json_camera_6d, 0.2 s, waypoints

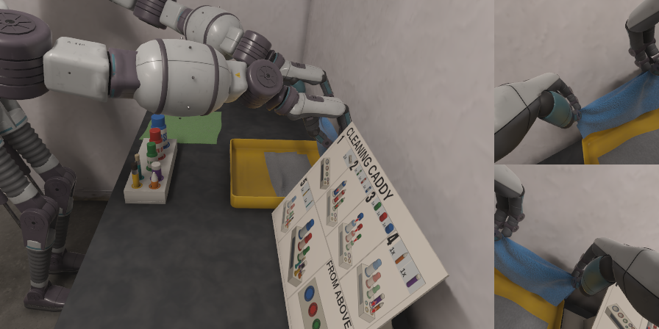R 211 -46 905, 36 77 52, 93 -32 -18, 0, tips 22 52 151, 28 70 154, 6 57 150. L 201 -154 1076, 36 78 52, -93 31 17, 0, tips 23 -58 151, 29 -77 153, 6 -66 154. Base. Camera 611, 6 -84 -54
{"right": {"position": [0.211, -0.046, 0.905], "rotation": [-0.026, -0.548, 0.836, 0.931, -0.317, -0.179], "gripper": 0.000, "thumb": [0.022, 0.052, 0.151], "index": [0.028, 0.070, 0.154], "middle": [0.006, 0.057, 0.150]}, "left": {"position": [0.201, -0.154, 1.076], "rotation": [0.028, 0.543, -0.840, -0.934, 0.314, 0.172], "gripper": 0.000, "thumb": [0.023, -0.058, 0.151], "index": [0.029, -0.077, 0.153], "middle": [0.006, -0.066, 0.154]}, "base": [0.000, 0.000, 0.000]}

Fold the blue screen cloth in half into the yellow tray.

{"right": {"position": [0.211, -0.045, 0.905], "rotation": [-0.026, -0.548, 0.836, 0.931, -0.317, -0.179], "gripper": 0.000, "thumb": [0.025, 0.076, 0.141], "index": [0.029, 0.051, 0.146], "middle": [0.007, 0.056, 0.149]}, "left": {"position": [0.201, -0.154, 1.076], "rotation": [0.028, 0.543, -0.839, -0.934, 0.314, 0.172], "gripper": 0.000, "thumb": [0.026, -0.082, 0.139], "index": [0.029, -0.064, 0.149], "middle": [0.007, -0.057, 0.149]}, "base": [0.000, 0.000, 0.000]}
